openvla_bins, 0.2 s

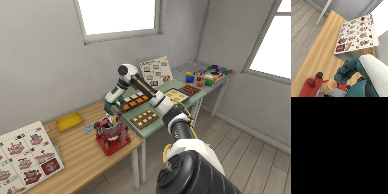R -158 76 679, 1 83 56, -86 29 -42, 35, tips 15 22 124, 24 72 125, 6 72 125, -10 40 66, -21 39 60. Base. Camera 746, 0 -83 -56

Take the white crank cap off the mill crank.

129 136 134 128 128 128 93 128 128 128 128 128 128 128 128 128 128 128 128 128 128 128 128 128 128
